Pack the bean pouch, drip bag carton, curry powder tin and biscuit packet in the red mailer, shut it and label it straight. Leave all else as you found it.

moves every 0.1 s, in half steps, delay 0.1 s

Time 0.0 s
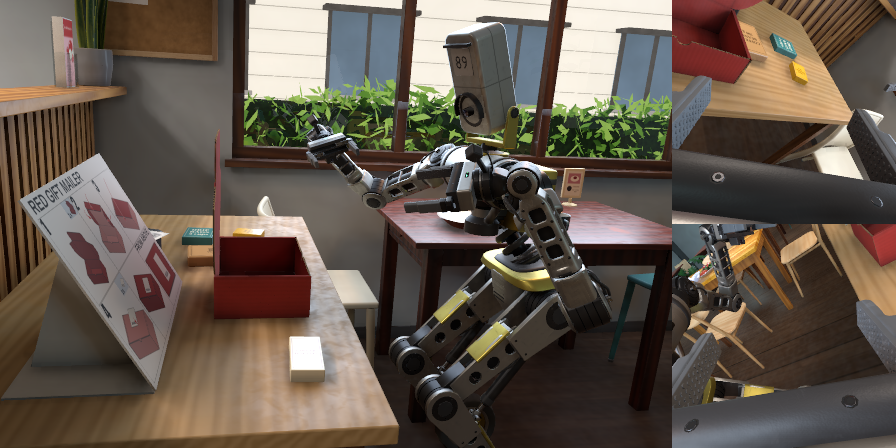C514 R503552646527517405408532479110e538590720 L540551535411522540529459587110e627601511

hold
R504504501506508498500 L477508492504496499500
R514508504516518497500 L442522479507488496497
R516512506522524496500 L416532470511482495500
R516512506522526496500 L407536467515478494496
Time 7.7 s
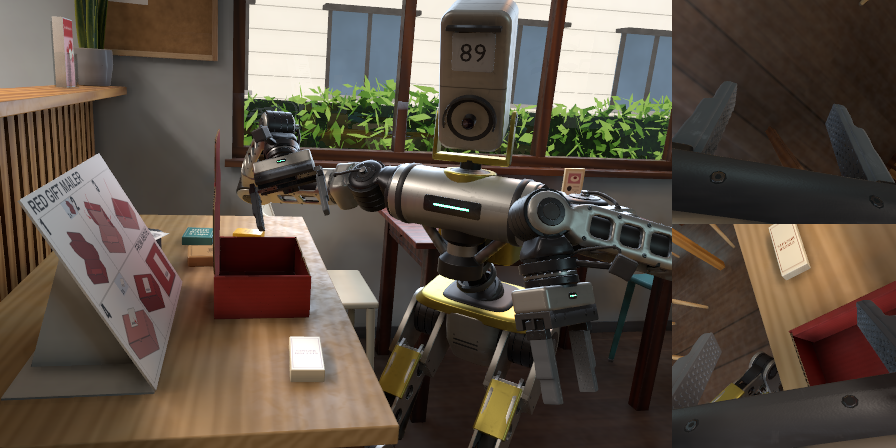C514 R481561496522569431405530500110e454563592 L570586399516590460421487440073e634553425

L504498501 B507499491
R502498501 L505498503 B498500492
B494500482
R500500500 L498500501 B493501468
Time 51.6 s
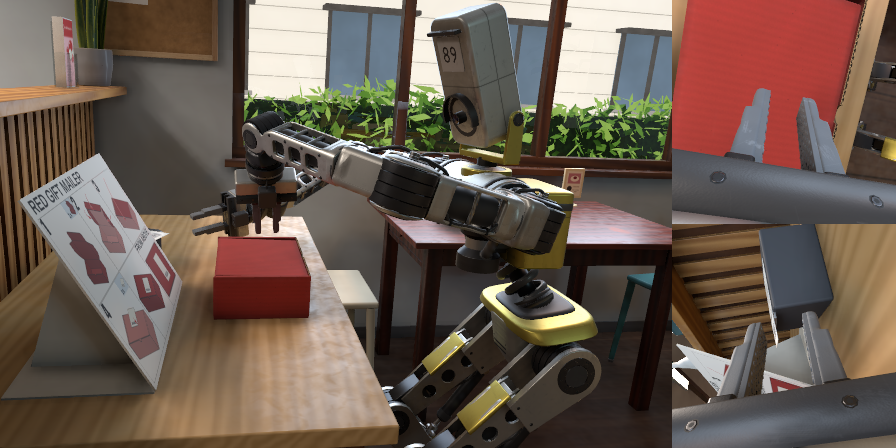C514 R418586572417516447509598517030e514552650 L466570519498591542598494516013e525535452

R488492410474518489500e450490427 L439466491
R489492420479516492500 L476486497499500504500
R495494447486510496500
R500498477495504497500
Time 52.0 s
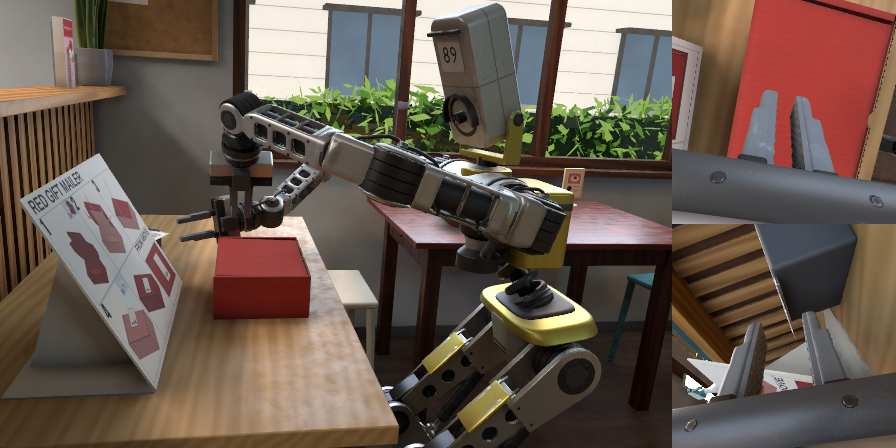C514 R416584553412513455516599497030e503549635 L456564518494591542599500516013e521532461

hold
hold
R483502492
R466504485
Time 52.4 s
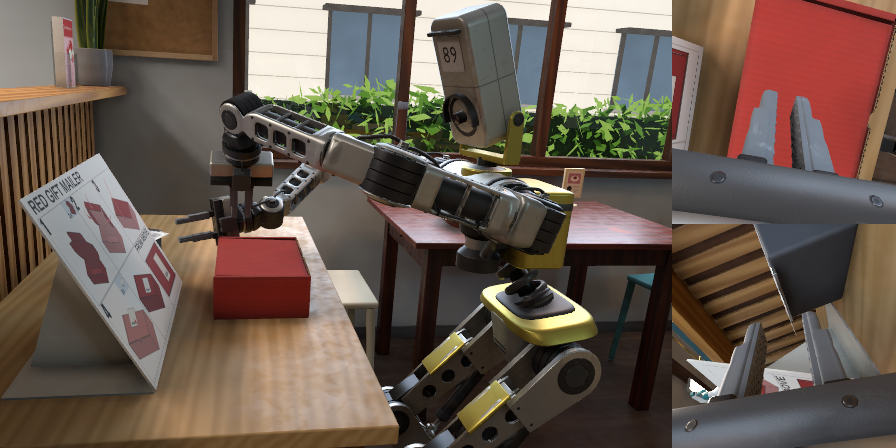C514 R415584552411513456517598496030e501549632 L456564518493591542599500516013e521532461

R465506481
R473504485
R476504490
R481504491
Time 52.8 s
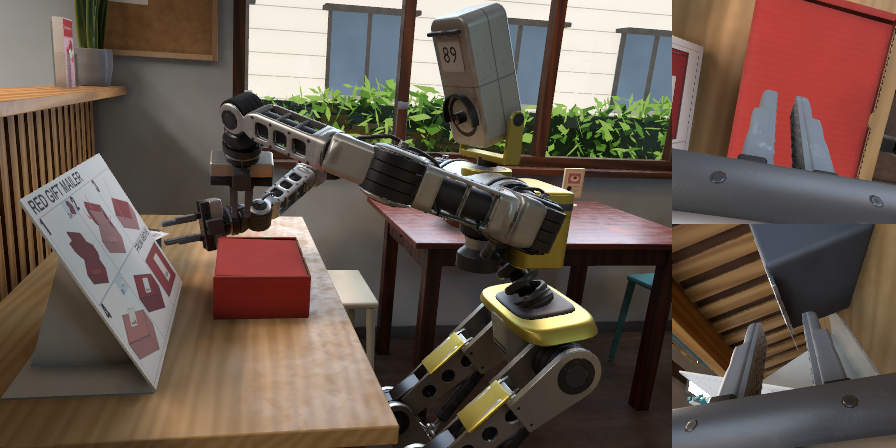C514 R408585549411513456517598496030e499551627 L456564518493591542599500516013e521532461

R488502495
R497500497
hold
R500500500500500500470
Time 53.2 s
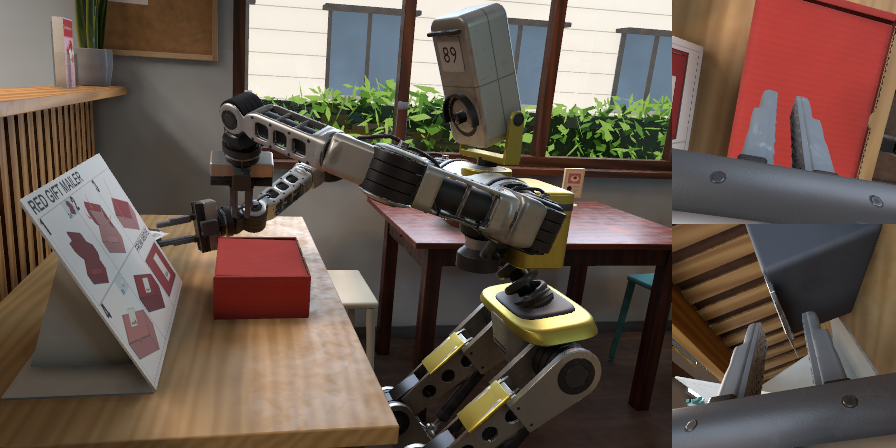C514 R406586548411513456517598496030e498552624 L456564518493591542599500516013e521532461

hold
hold
hold
R502502501
R507484504
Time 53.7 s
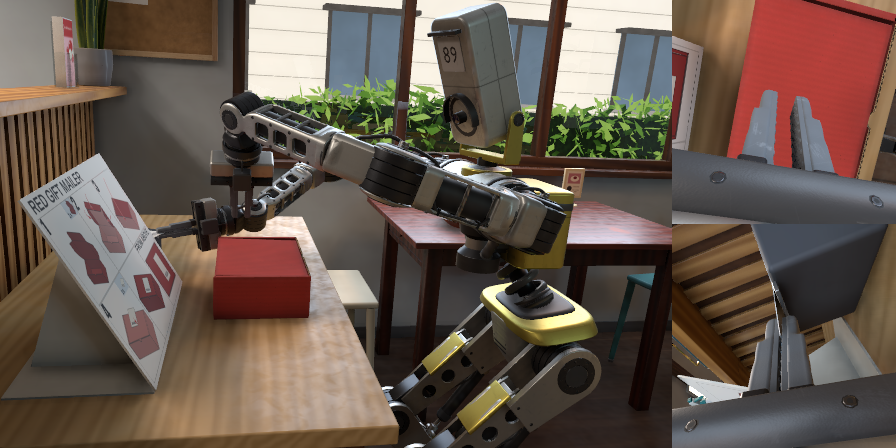C514 R406585548411513456516599496000e498552624 L456564518493591542599500516013e521532461

R517460508
R527432513e516444525
R527426515e520436525
R517450510
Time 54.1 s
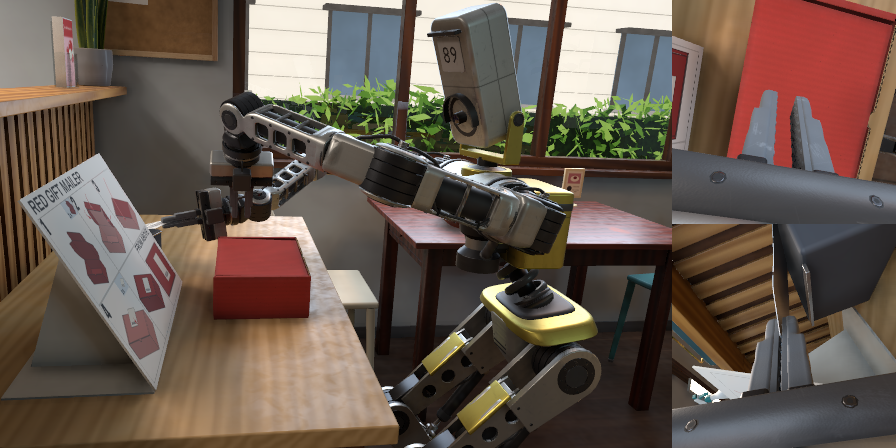C514 R409577549411513456517598496000e500546627 L456564518493591542599500516013e521532461

R507482504
hold
hold
R537494500501492498500
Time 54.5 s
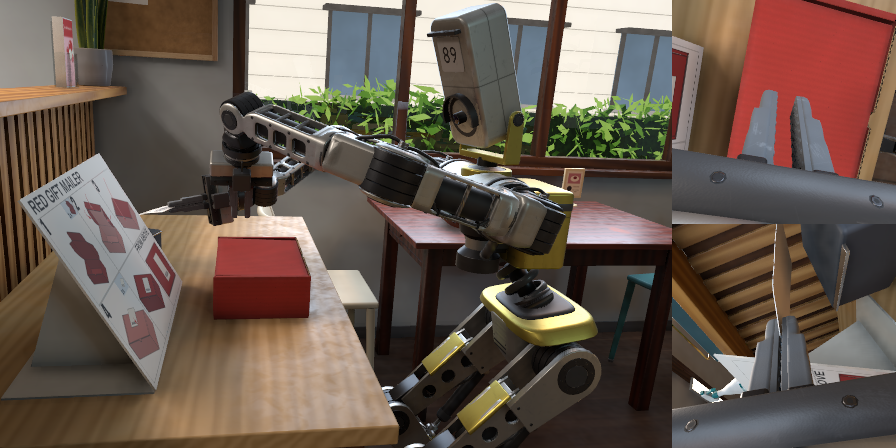C514 R412571550411514456517598496000e502540630 L456565518493591542599500516013e521532461

R576492497503482495500
R599490496502478493500
R605492490502476491500e539472549
R610490485503474489500
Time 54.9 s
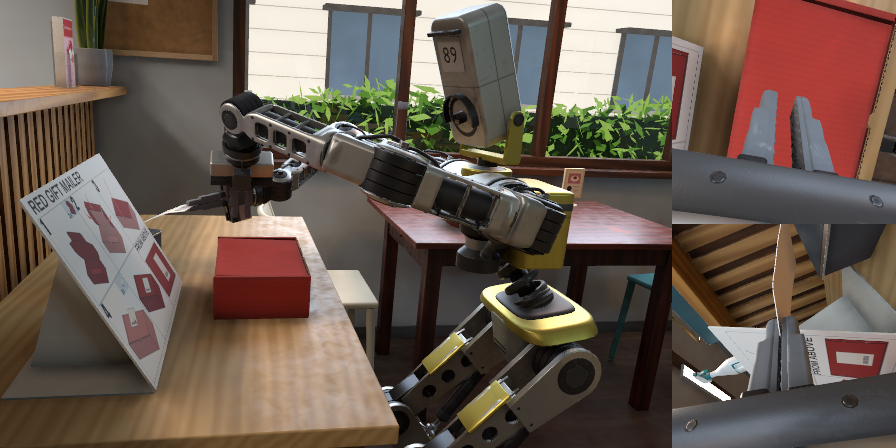C514 R425569550417517447520598499000e507538638 L456564518493591542599500516013e521532461

R610490485503474489500
R610492483501478489500
R608492479500480492500
R606494471500484492500e522480512
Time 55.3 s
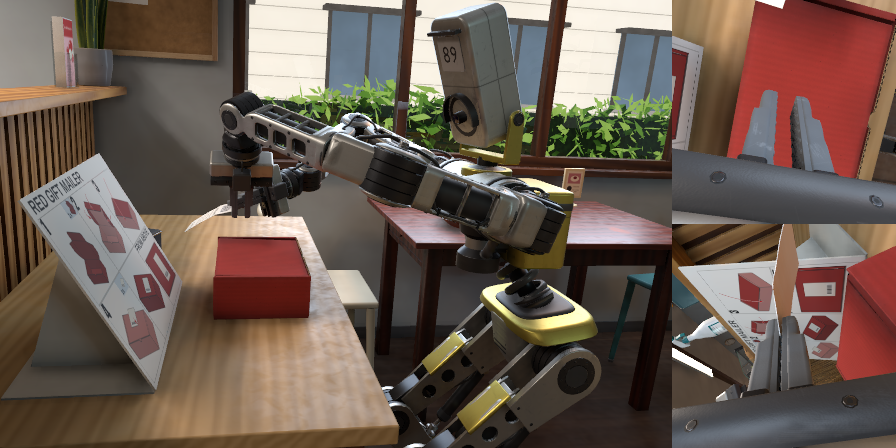C514 R448567547429524434527596505000e515532646 L456565518493591542599500516013e521532461

R599496461498488492500e507478496
R582500439498490494500e480480466
R561506422496492495500e457484440
R530512416496494495500
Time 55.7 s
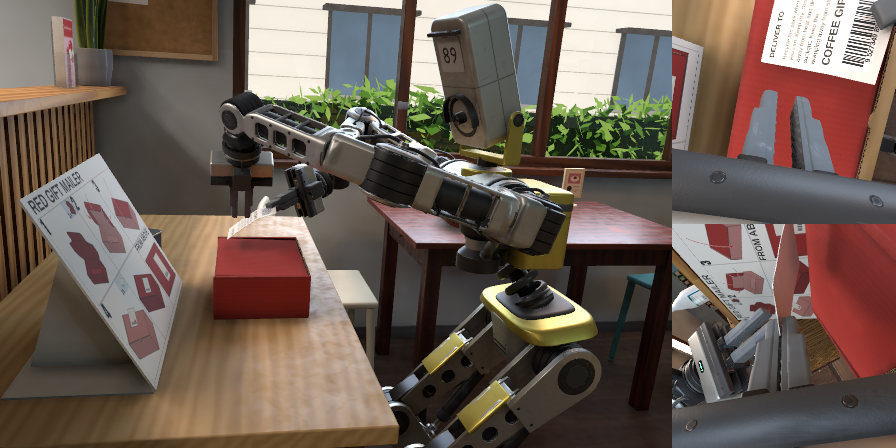C514 R469566538436526427531595507000e516528645 L456564518493591542599500516013e521532461

R507512423497496497500
R497506453
R499502484
hold
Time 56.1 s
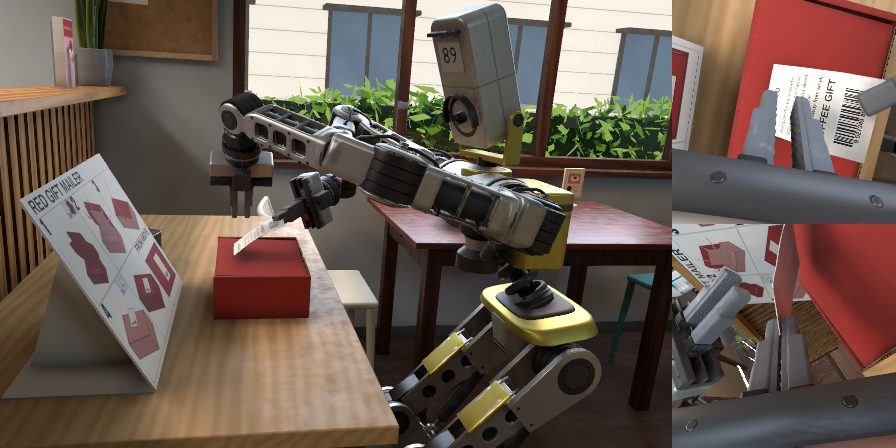C514 R473568523439526425534594506000e507527631 L456565518493591542599500516013e521532461

hold
hold
hold
R499500502
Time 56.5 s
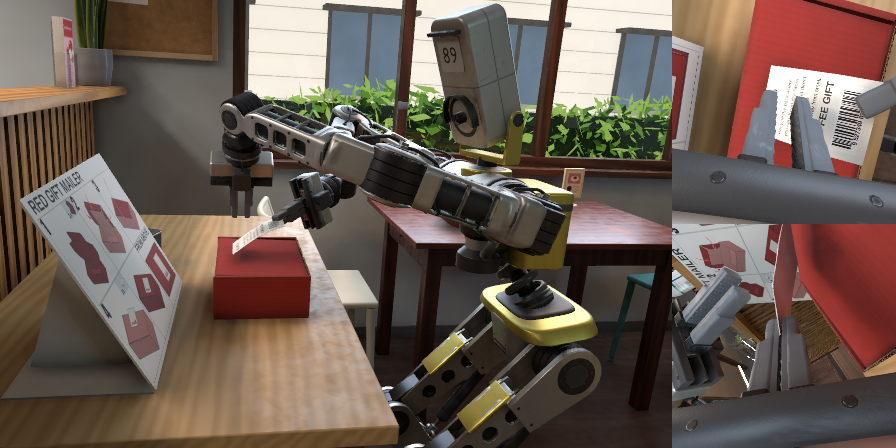C514 R473568523439526425534594506000e507527631 L456564518493591542599500516013e521532461

hold
R499500502
hold
hold
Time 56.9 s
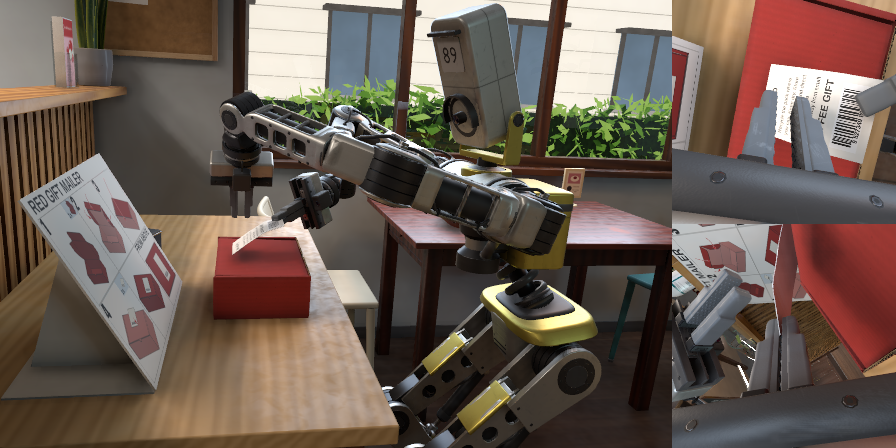C514 R472568523439526425534594506000e507527631 L456564518493591542599500516013e521532461

hold
R499512498
R499524496 L500506500
R508538498 L500532500
R517544501 L499562498
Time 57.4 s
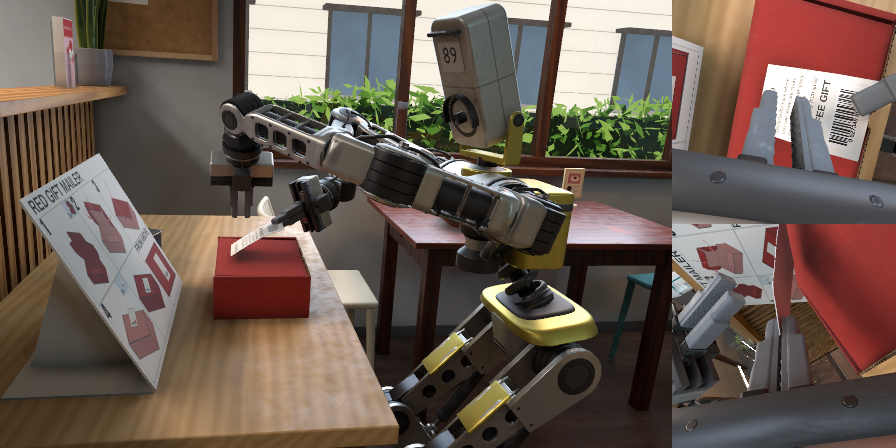C514 R472571523439526425534594506000e506529631 L456565518493591542599500516013e521532461

R515546502 L499576498
R509540502e488528495 L499572498
R506524500e493514498 L500556500
Re498504499 L502538499
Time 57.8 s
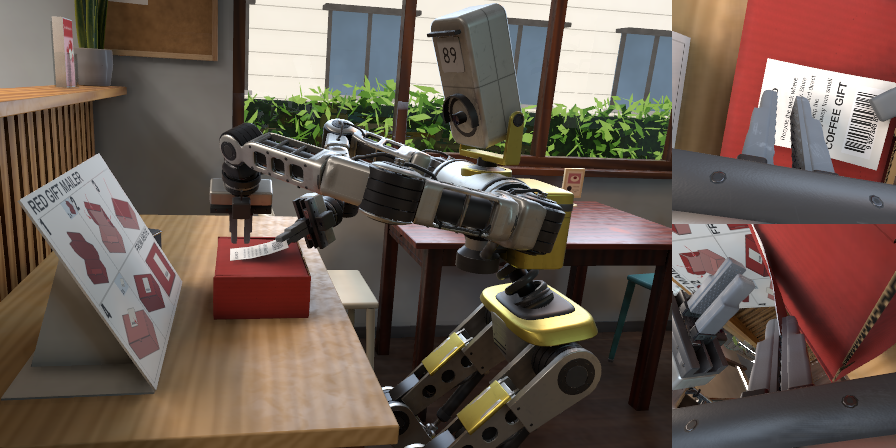C514 R475580523439526425534594506000e503536630 L456579518493591542599500516013e521539458

R500502500 L502518499
R500500500500500500513 L500508500
R500498500
R500496500
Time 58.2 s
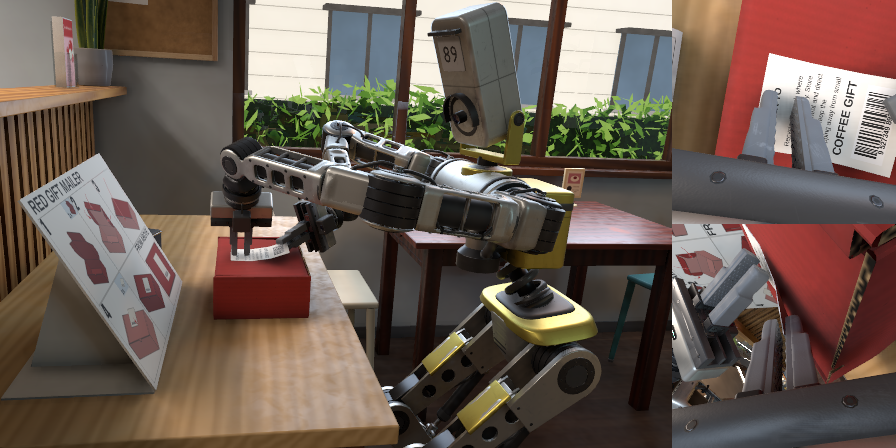C514 R475581523439526425533594505013e502537630 L456583517493590542599500516013e521541456

R500496500
hold
hold
R500500500
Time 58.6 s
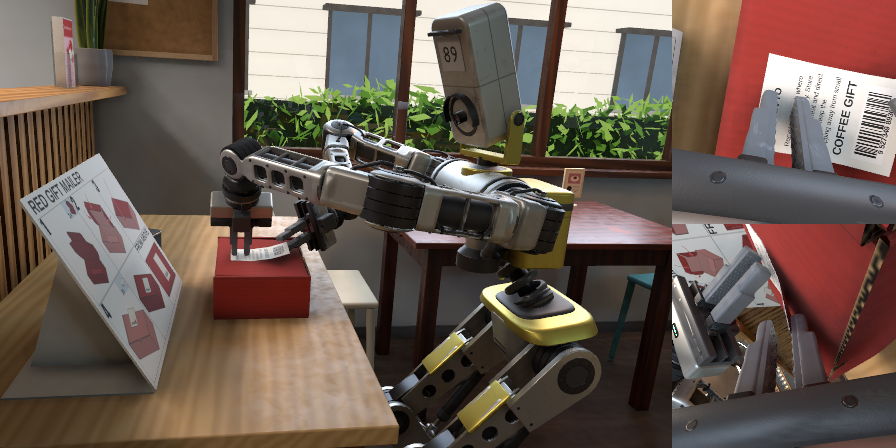C514 R475580523439526425534594505013e503537630 L456583517493590542599500516013e521541456

R513500502
R526502505
R533502507
R530498510e504494507 L500504500
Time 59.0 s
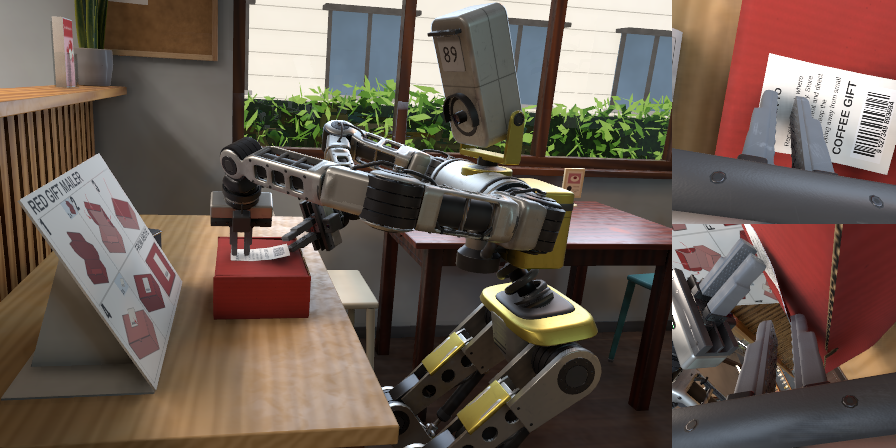C514 R479580524439526425534594506013e503537630 L456583517493590542599500516013e521541456

R511488532499496498500e526488540 L500492500
R493476556498492499518e552490579 L507478502
R486464573495486497500e578500609 L538476510
R485460577494480495528 L568488511
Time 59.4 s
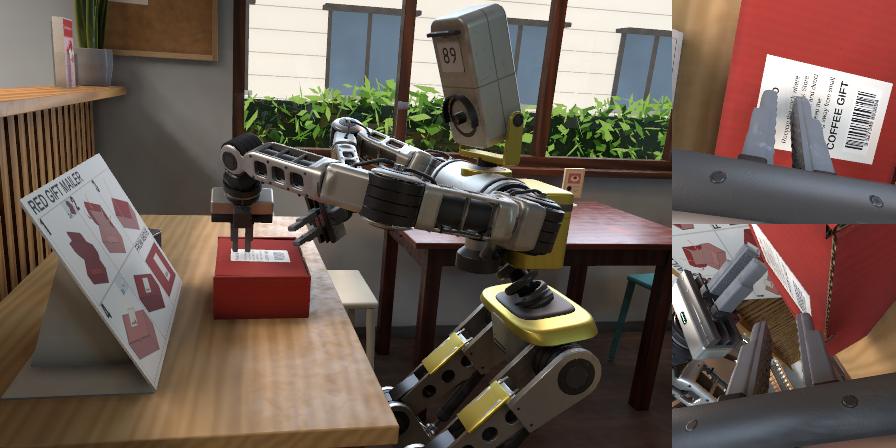C514 R481577532442526422534594506031e508535639 L457581518493591542599500516013e521540456

R483458578492476494500 L554508507
R487456577490472495510 L522520504
R487458577491472496500 L504524501
R488460574489474497500 L500518500
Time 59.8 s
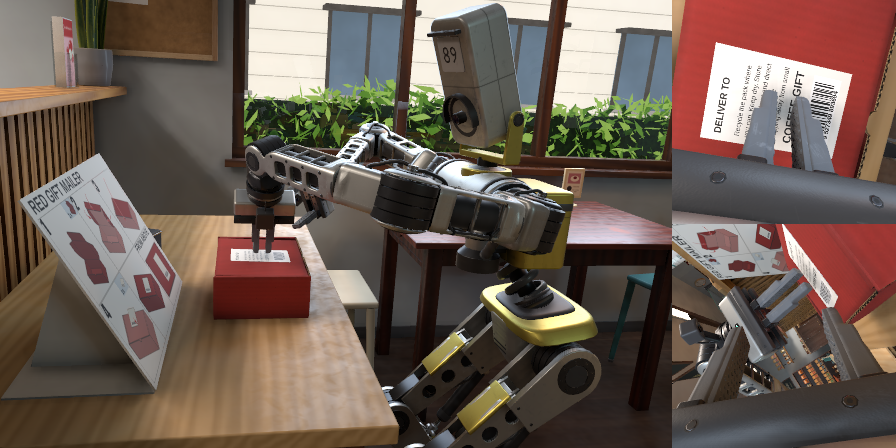C514 R478567549458522412536593506060e529539660 L466583519493591542599500516013e525539450

R489466562491480498500e546532530 L499510498
R489476549495486497500 L499504498
R493490527499492498500 L499490498
L504476501
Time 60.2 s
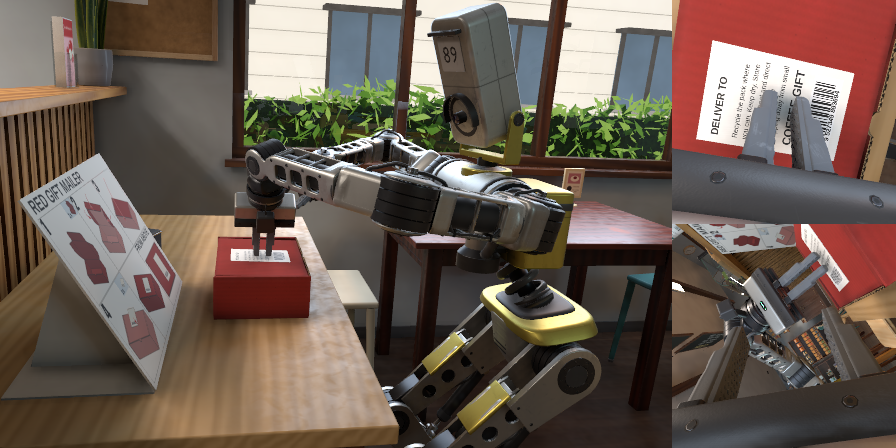C514 R476561562470518406537593506060e540544667 L467584519493591542599500516013e525540449

L533476507
L561490509e525480472
L548508507e519490478
L520520505
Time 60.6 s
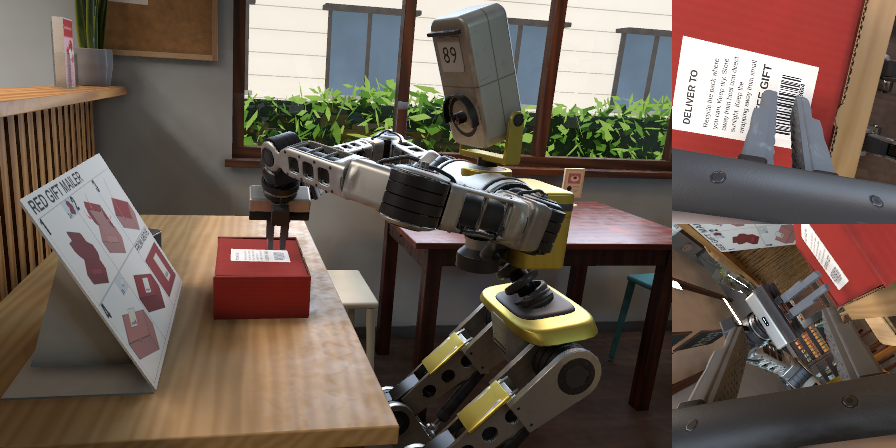C514 R476561562471518406537593506060e540545667 L475580520493591542599500516013e528537446

L504524501
L502520499
hold
hold
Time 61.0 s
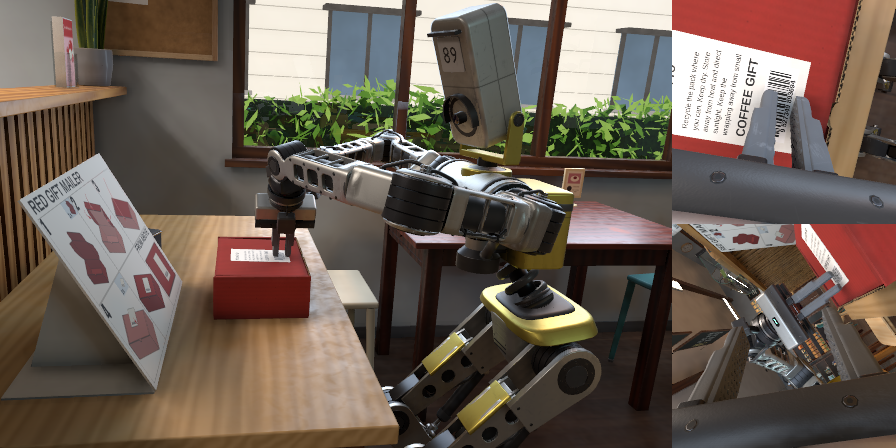C514 R476561562471518406537593506060e540544667 L476584521493591542599500516013e529538445

hold
L499482498
L501456496500500500517
L511434486
L523430470500500500532
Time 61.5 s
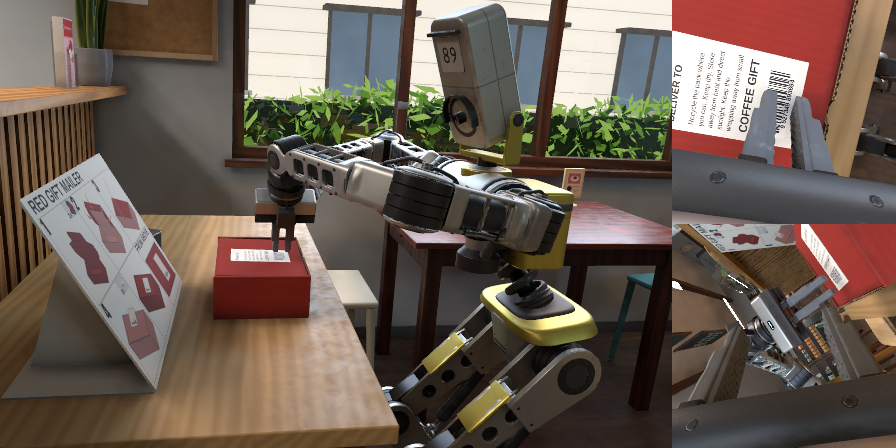C514 R475561562471518406537593506060e540545667 L476580520493591542599500516018e529537445

L528426461
L531426458500500500520
L533426457
L530432460
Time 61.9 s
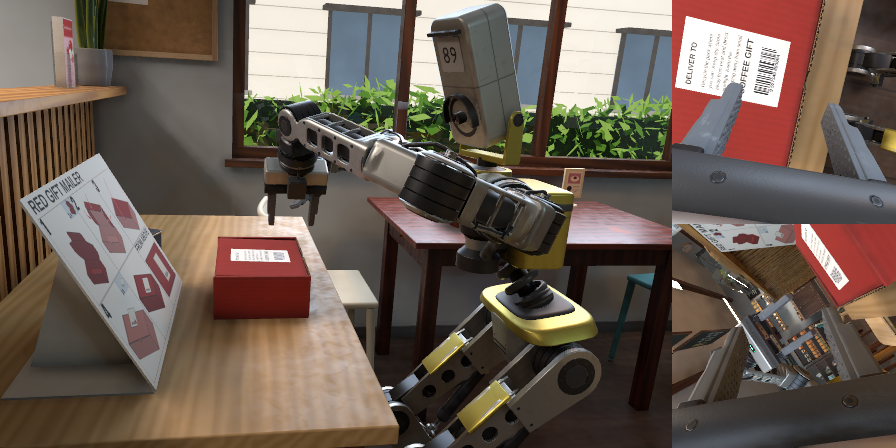C514 R476561562471518406537593506060e540545667 L482564513492590542599501516070e535532440

L517458474
hold
hold
hold
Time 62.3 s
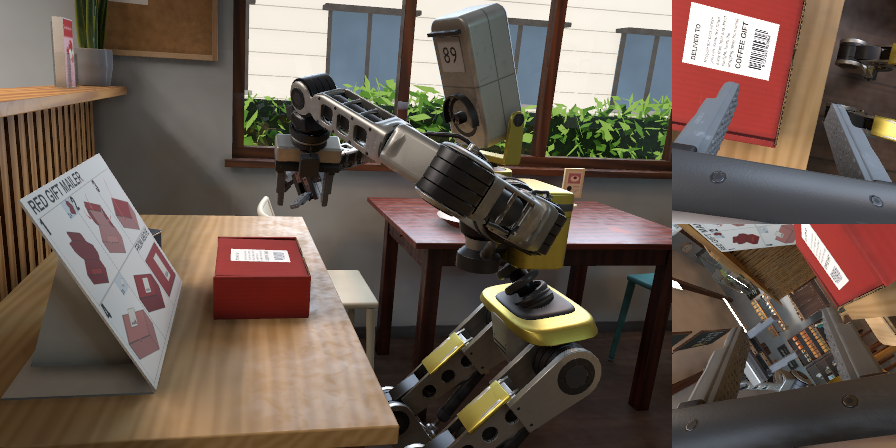C514 R476561562471518406537593506060e540545667 L486555507493590542599501516070e539529437

hold
hold
hold
hold
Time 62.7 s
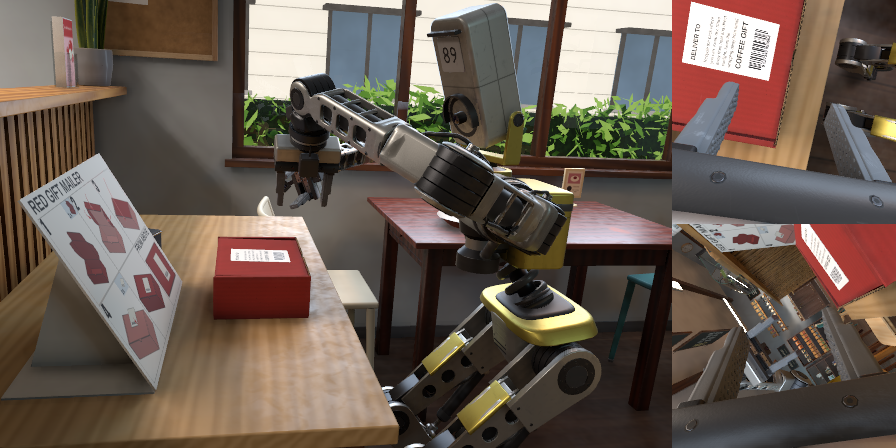C514 R476561562471518406537593506060e540544667 L486555507493591542599500516070e539529437

hold
hold
hold
hold
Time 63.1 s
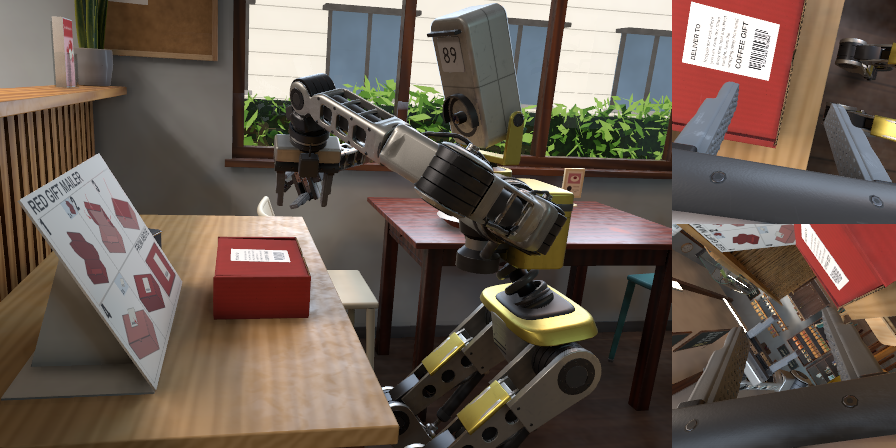C514 R476561562471518406537593506060e540544667 L486555507493591542599500516070e539529437

done
